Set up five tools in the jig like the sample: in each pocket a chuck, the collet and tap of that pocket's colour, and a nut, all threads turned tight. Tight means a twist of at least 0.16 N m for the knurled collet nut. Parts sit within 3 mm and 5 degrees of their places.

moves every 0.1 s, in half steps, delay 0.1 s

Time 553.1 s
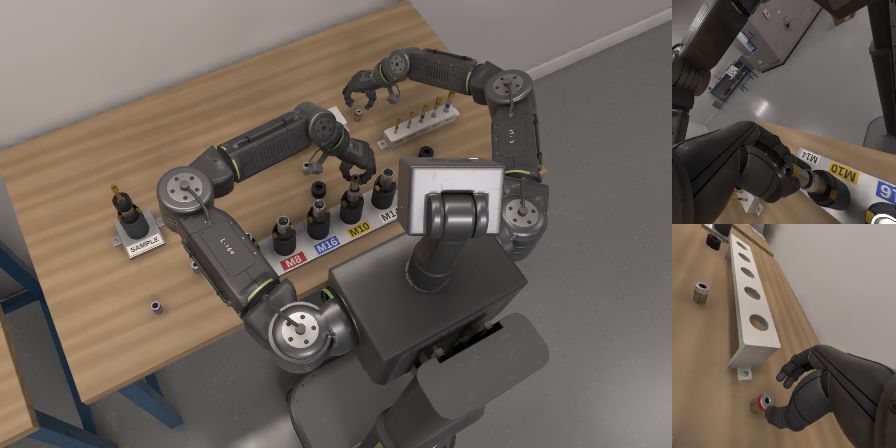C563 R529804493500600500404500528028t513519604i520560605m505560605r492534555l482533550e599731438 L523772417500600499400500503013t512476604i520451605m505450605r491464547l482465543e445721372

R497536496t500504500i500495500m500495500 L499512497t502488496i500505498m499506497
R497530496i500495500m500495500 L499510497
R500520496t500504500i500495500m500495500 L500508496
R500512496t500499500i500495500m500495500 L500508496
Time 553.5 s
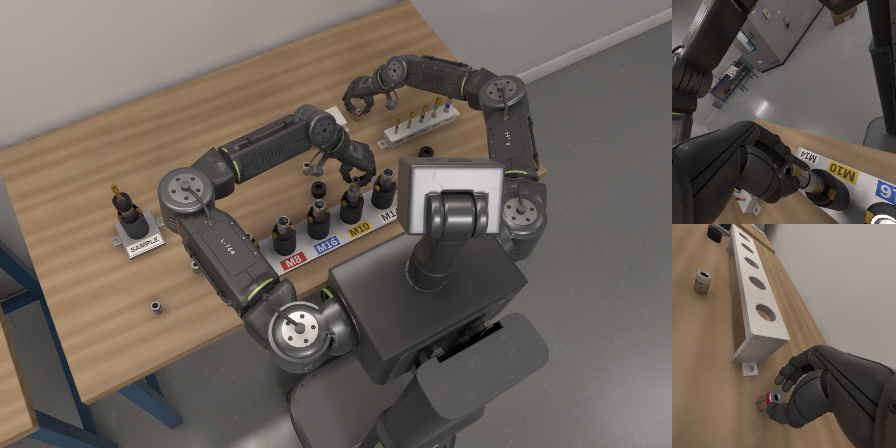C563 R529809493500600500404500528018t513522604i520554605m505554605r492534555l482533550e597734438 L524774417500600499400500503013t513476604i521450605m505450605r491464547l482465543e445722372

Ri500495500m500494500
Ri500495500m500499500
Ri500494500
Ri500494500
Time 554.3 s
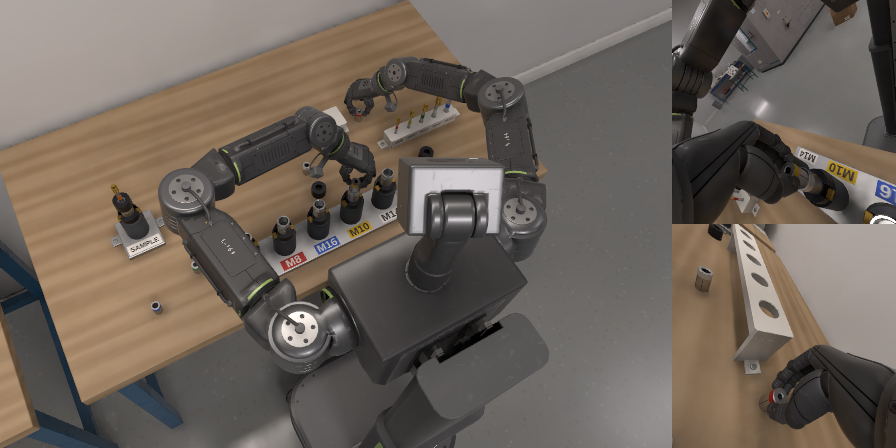C563 R529810493500600500404500528014t513522604i520548605m506549605r492534554l482533549e597735438 L524775417500600499400500503013t513476604i521450605m505450605r491464547l482465543e445722372

Rt501509498i499495498l501500498 L499520497
Rt501509498i499494498m499494498r500500498 L499522497
Rt501510498r500500498l500500498 L499520497
Rr500500498l500500498 L499516497
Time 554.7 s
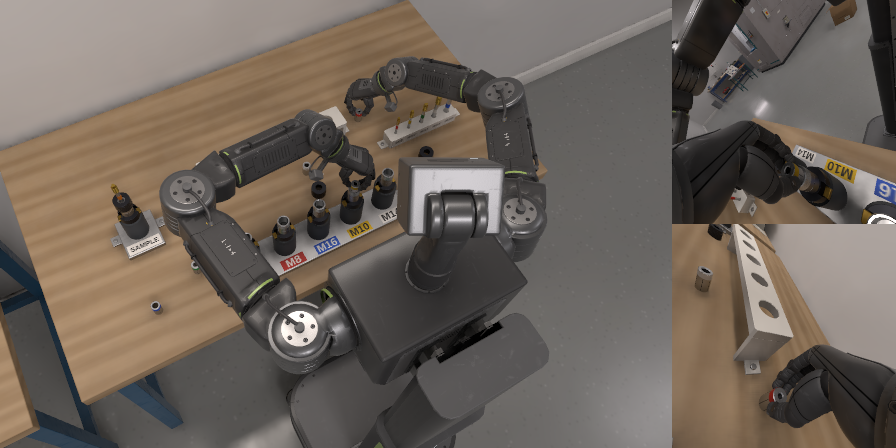C563 R529810493500600500404500529013t513522605i520548605m505549606r492533551l482533547e597735438 L524779417500600499400500503013t513476604i521450605m505450605r491464547l482465543e446725372

Rr500500498
hold
Rm500496498r500501498l500501498 L500500496
hold
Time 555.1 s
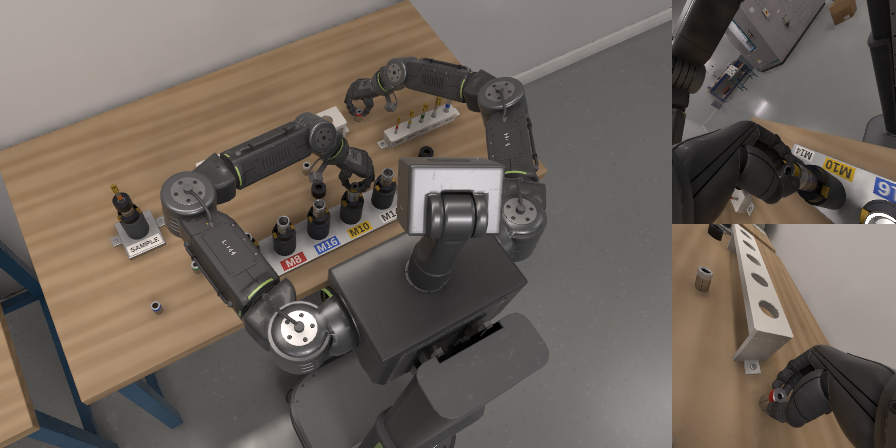C563 R529810493500600500404500528013t513522605i520548605m505548606r492534549l482533545e597735438 L524780417500600499400500503013t513476604i521450605m505450605r491464547l482465543e446725372

hold
R500472496500496500500 Lt500491498i499504499m500504499
R497446492500492500500r499501499l500501499e505470503 L499498497501498498500t500497500i500501500m500501500
R493414483500482500500e513454502 Lt500501500i500499500m500499500
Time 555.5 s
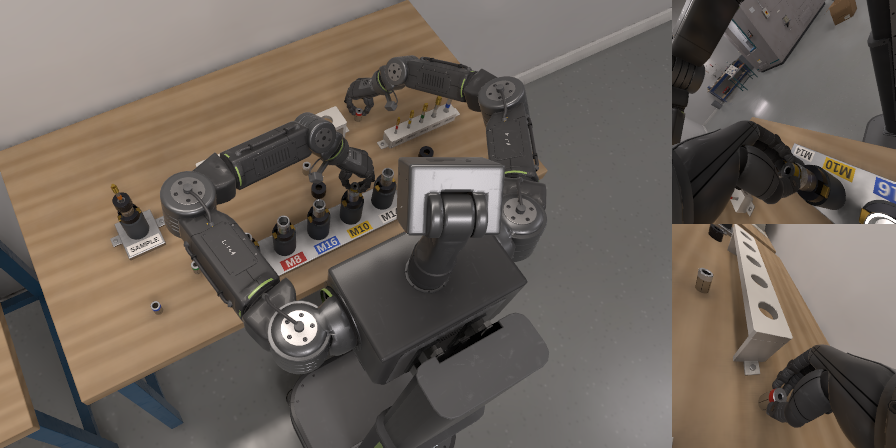C563 R529807492500600500404500527013t513522605i520548605m505549605r492534548l482534543e598733438 L524780417500600499400500503014t513477604i521450605m505450605r491464547l482465543e445725372

R485396468500472500500e512448504 L499494497t500501500i500499500m500498500
R478390451500464500500t501511497m500495498r500501499e515446501 L494472495500498500500t500501500i500498500m500498500
R471394434500460500500t501512496m500494497 L485448490500496500500t500502500i500497500m500498500
R463404418500460500500t501513496i499494498 L455434479500488500500t500505500i500492500m500493500r500501501l500500501e459460461
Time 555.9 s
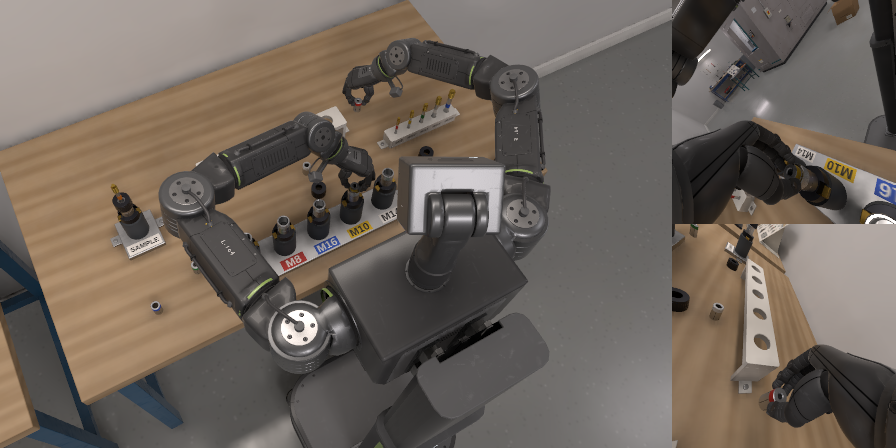C563 R526791486500600500400500510013t513522605i520548605m505549605r491536547l482535543e601724438 L523777417501600499400501501018t513478604i521448605m505448605r491464547l482465543e444723371

R458414407498460499500 L422434465500480500500t500509500i500488500m500488500r500502503l500501501e437456434
R451426397498460499500 L391446454500474500500t500506500r500501505l500501503e419466407
R449436389498460499500 L377460446500472500500t500503500i499494500r500501504l501502505e419478394
R448446386498460499500 L369474445499472502500m501498500e421492381
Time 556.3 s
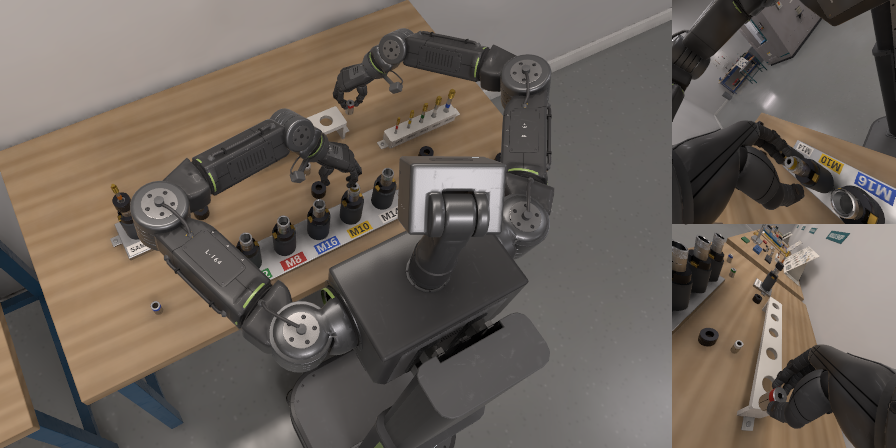C563 R518778471500600501401500488013t513523604i520548605m505549605r491536547l482535543e603717438 L508768411501600500401501489036t513485604i521437605m505436605r491466551l482466546e433717358

R448452386498460499500 L367486444499472502500r500500502l500500503e429498374
R447458383498460499500 L367494444497472501500r500500502l500500502e438504370
R446464381500460500500 L365502443497472501500e451508372
R446470381499460502500 L365510443497472501500r500500502e462514375
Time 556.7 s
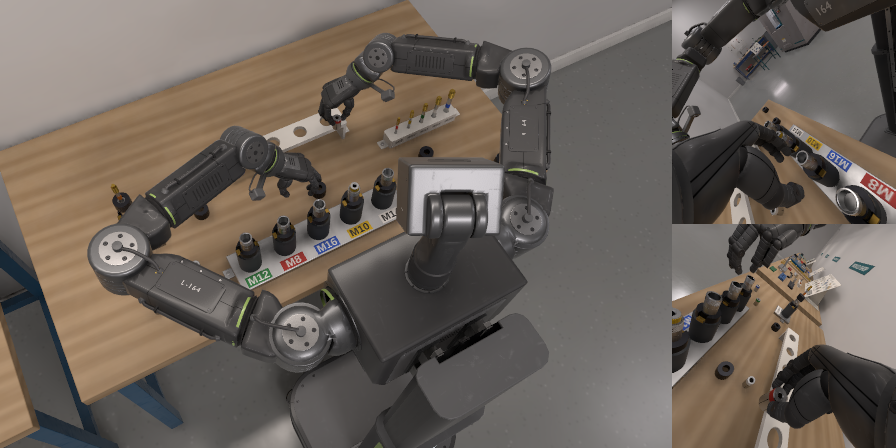C563 R510771453500600501406501466013t513523604i520548605m505549605r491536547l482535543e599713438 L487766402501600500404501473037t513486604i520436605m506436605r491466554l482467549e422717337

R446472381499460502500 L365516443499472502500l500500501e470518373
R446476381497460501500 L367524444499472502500e480522380
R447480379498460499500 L369530445499472502500r500500501e489520385
R447486379498460499500 L372542444499472502500e497518395
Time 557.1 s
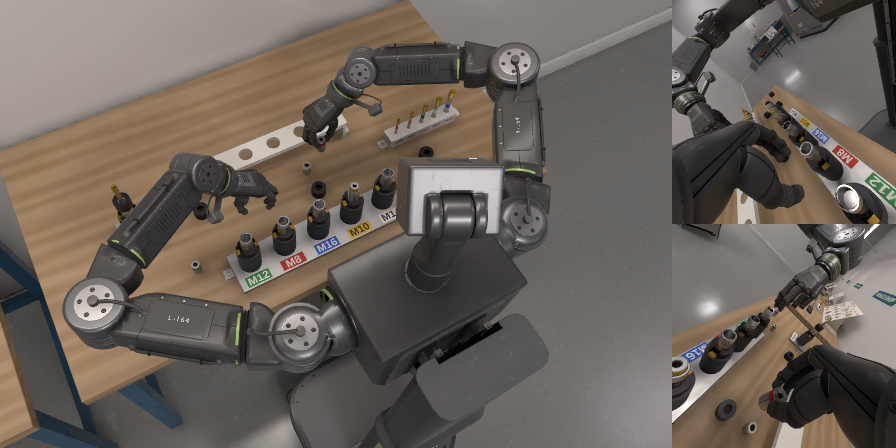C563 R501767434500600500416500446013t513523604i520548605m505549605r491536547l482535543e592710438 L465769394501600500409501458037t513485604i520436605m506436605r491466555l482467550e418720317

R447488379500460500500 L375550446499472502500
R446490381499460502500 L382562449499472502500
R447494379499460502500e414500492 L389574453499472502500
R448498382497460501500e410500488 L405592458499472502500
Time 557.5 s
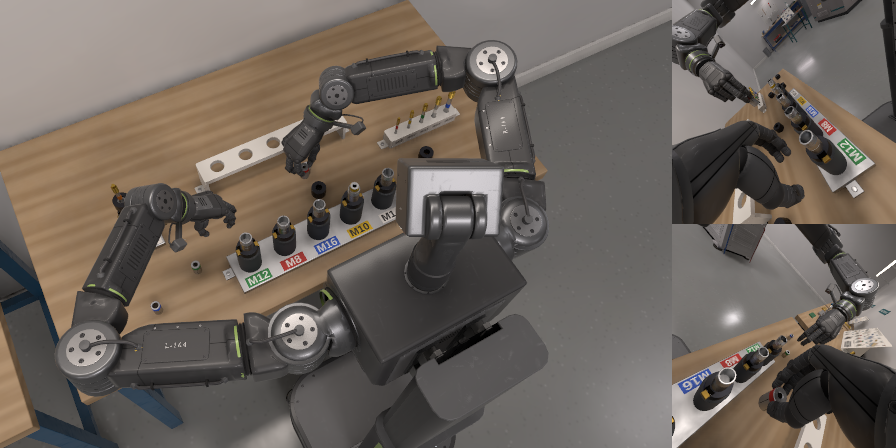C563 R492766414500600501430500429013t513523604i520548605m505549605r491536547l482535543e579710438 L445779386501600500417501444037t513485604i520436605m506436605r491466556l482467550e418724302

R451504385498462499500 L421604466499472502500
R459512403500468500500 L446602475499476502500
R471520425500476500500 L470590485499480502500
R483522453499484502500 L488566492
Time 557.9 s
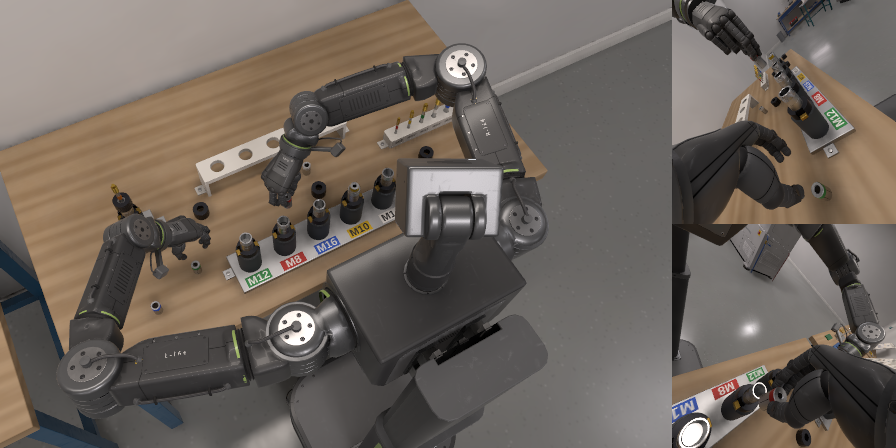C563 R484768398501600500445501417013t513523604i520548605m505549605r491536547l482535543e566710435 L434795381501600500426501433037t513485604i520436605m506436605r491466556l482467550e419727298

R494522477 L499544497
R500516491 L503524499501498503500
L503512499
hold
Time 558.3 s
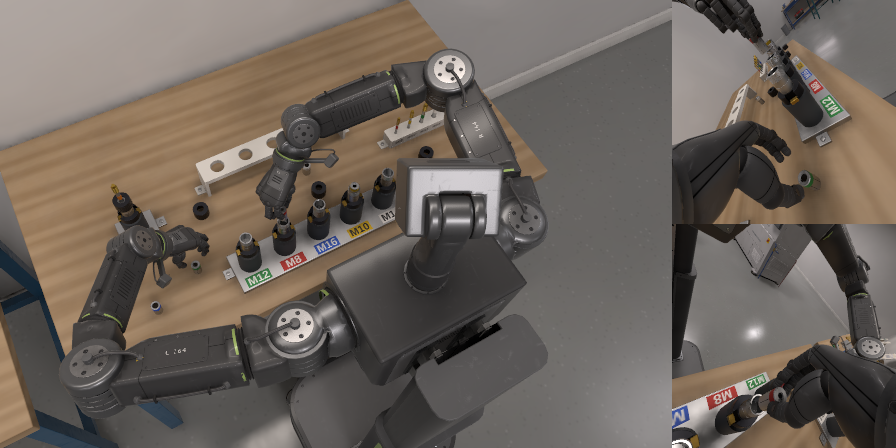C563 R483771395500600500448500415013t513523604i520548605m505549605r491536547l482535543e563713435 L433801381500600500427500431037t513485604i520436605m506436605r491466556l482467550e419729299

R503500499
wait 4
R504500500 L504498500
R506500501 L506498501
R508500502
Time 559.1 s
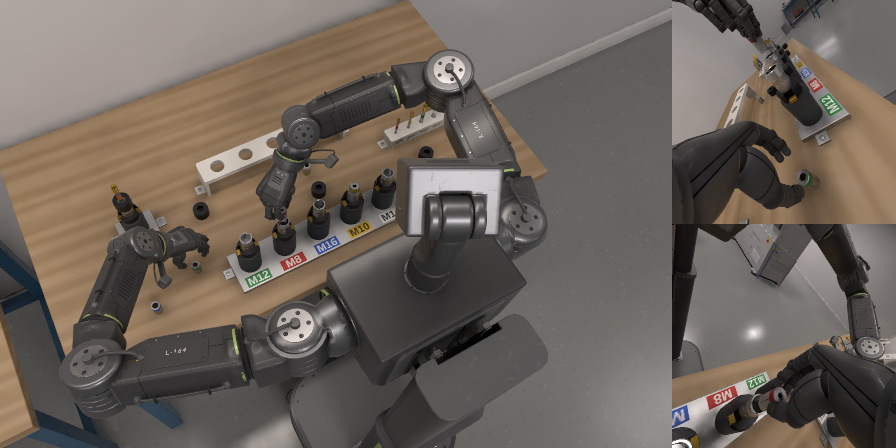C563 R483771395500600500448500415013t513523604i520548605m505549605r491536547l482535543e563713435 L433801381500600500427500431037t513485604i520436605m506436605r491466556l482467550e419729299

L506498501
R504498500
hold
hold
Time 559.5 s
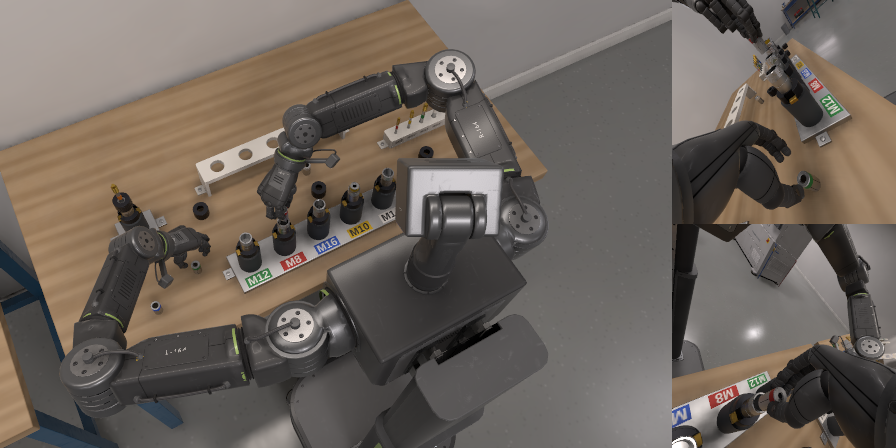C563 R483771396500600500448500415013t513523604i520548605m505549605r491536547l482535543e564713435 L434801381500600500427500431037t513485604i520436605m506436605r491466556l482467550e419729299

R505504496501500503500 L503508499t500497500i500503500m500504500
R505508494501500507500 L503520499t500495500i500505500m500505500
R505512494 L503532499t500495500i500505500m500505500
R504512497 L504538500t500496500i500505500m500505500
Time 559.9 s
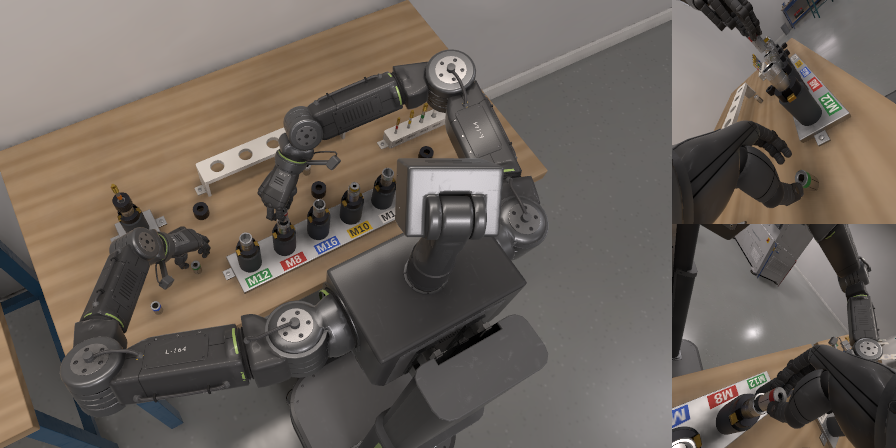C563 R484772395498600500448499415013t513523604i520548605m505549605r491536547l482535543e565714436 L434804381500600500427500431029t513482604i520440605m506441605r491466556l482467550e419730300

R503510499501500503500 L503536499t500496500i500505500m500505500
R503510499 L503530499t500496500i500505500m500505500
R504508497t500512497i498493497m500493497 L503520499t500496500i500505500m500505500
R504508497 L503510499t500501500i500505500m500505500
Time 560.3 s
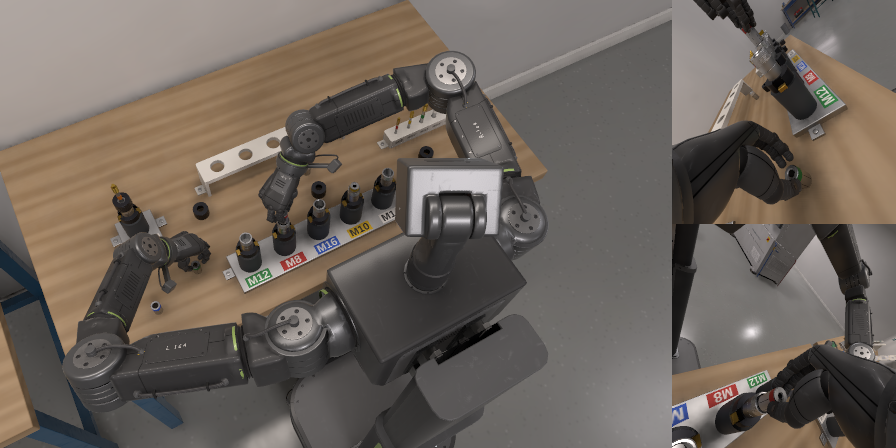C563 R483774395497600500448499415013t513523604i520548605m505549605r491536547l482535543e565715436 L434809381500600500427500431019t513478605i520446605m506446605r491466556l482467550e419731302

L503504499i500505500m500505500
Li500505500m500501500
R503500499 Li500506500
Lt500499500i500506500
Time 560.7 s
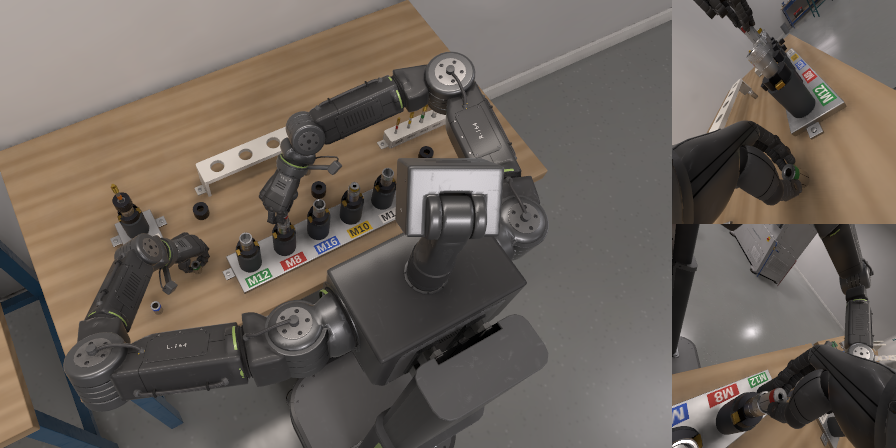C563 R484775395497600500448499415013t512522604i519548605m506549605r491536547l482535543e565715436 L434810381500600500427500431017t513480605i520451606m506449606r491466556l482467550e419732302

Lt500494499i499502499m500503499
Lt501491498i499502498m499505498r500500498l501500498
R503504499 Lt501492499i499501499
R503512499e498498499 Lt501492499i500503499m500504499r500500497
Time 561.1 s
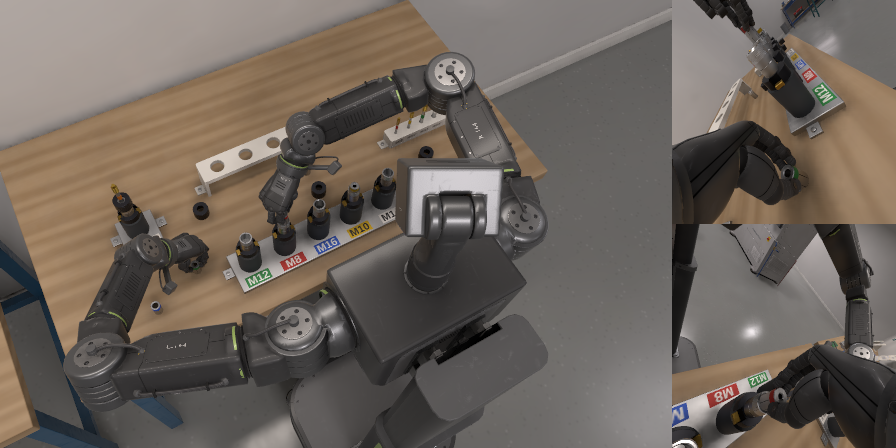C563 R483775395497600500448499415013t512522604i519547605m506549605r491536547l482535543e565715436 L434810381500600500427500431014t513478604i520452605m505450605r491466554l482467549e419732302

R503520499e492506498 Lt500492499i499504499m500505499l500500498
R503522499 Lt500491498i499505498m500506498r500500498
R503520499 Lr500500498l500500498
R504516500 Lr500500498l501499498
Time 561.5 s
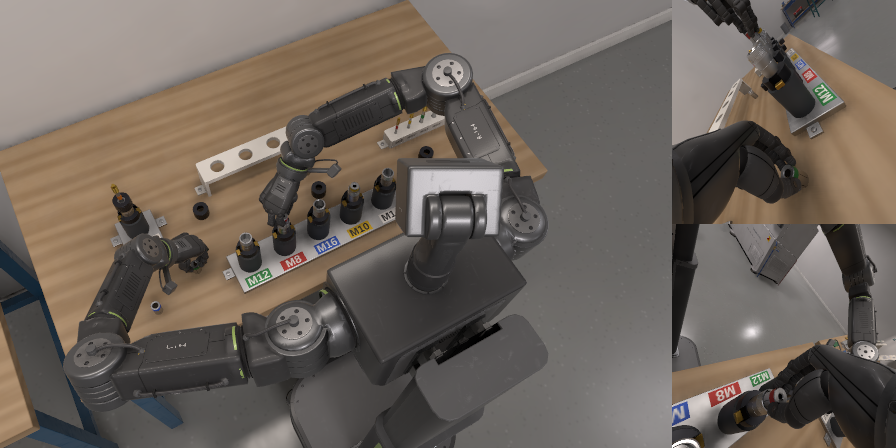C563 R483779395497600500448499415013t512522604i519547605m506549605r491536547l482535543e564716436 L434810381500600500427500431013t513478605i520453605m505451606r492466552l482467547e419732302

Rt502513497i499495498 Lt500490498r500500498
hold
Li499503499r500499498l500500498
hold
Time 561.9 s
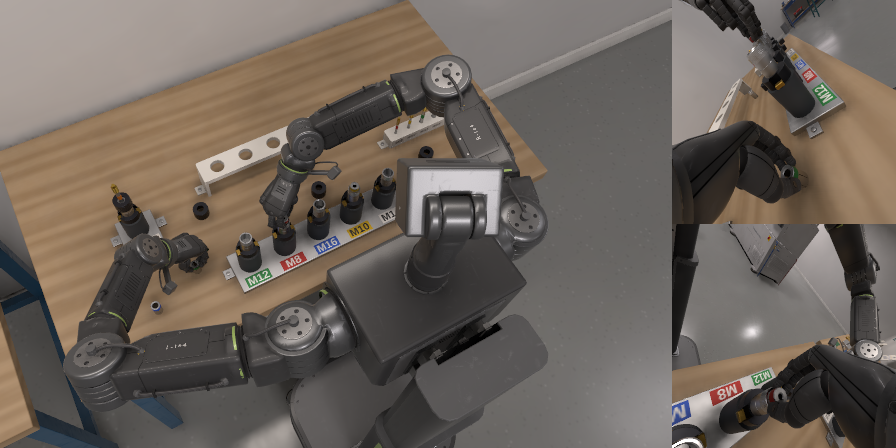C563 R483780395497600500448499415013t512522604i519548605m506549605r491536547l482535543e564717436 L434810381500600500427500431013t513478605i520453605m505451606r492466550l482466545e419732302

R503500499
hold
Rt501510498i499495499m499495498 L502496501r500499499l500499500
Rt500503499i500498499m500498499 L503482499
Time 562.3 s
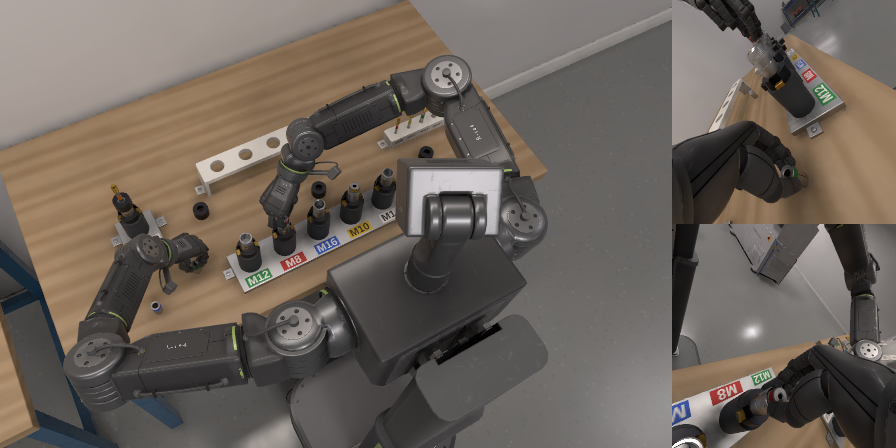C563 R483780395497600500448499415013t513522605i519548605m506549605r491536547l482535543e564717436 L434810381500600500427500431013t513478605i519453605m505451606r492465548l482466543e419732302

Rt500499500i500501500m500501500 L503464499500502500500
Rt500499500m500502500 L504442500500504500500
R504494500t500499500i500502500m500503500 L506426501500508500500
R505476503t500498500i500503500 L511418501500510500500t500489497i500504499r500499499l500500499
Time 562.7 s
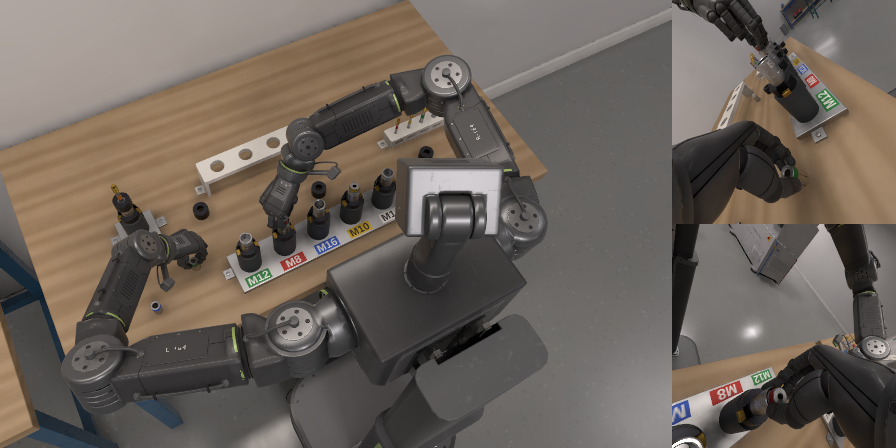C563 R483780395497600500448499415017t513520605i520550605m505551605r491536547l482535543e564717436 L434803381500600500426500433013t513478605i519453605m505451606r492465548l482465544e419730300

R507456513t500495500i500508500m500508500r500499501l500500501 L513414500500510500500t500488496m500507497
R513446545t500491500i500513500m500513500r500498503l501498502 L518414500500510500500t500487496i499505498e498476495
R518450579501500498500t500494500r500499505l500498504 L522414500500510500500
R524466607t500498500r500499504l500499503e536500509 L528416503498512499500m499508496
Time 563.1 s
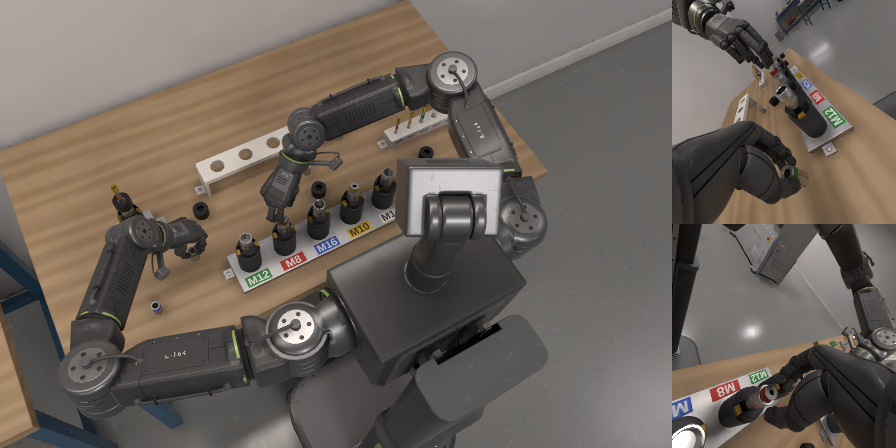C563 R485773401497600501448499415036t512513605i520561605m505562605r492534550l482533545e568715437 L436789382500600501422500437013t512477604i520453605m506450606r492464547l482465543e419726298

R529482620499500497500m500502500l500500502e536512509 L534420504498512499500
R531500624i500501500r500500502l501500501e529520508 L542424506498512499500
R531514624t500501500r500500502l501500501e521526506 L549426505500510500500
R531528621501500498500l500500501e512528504 L556432504500510500500
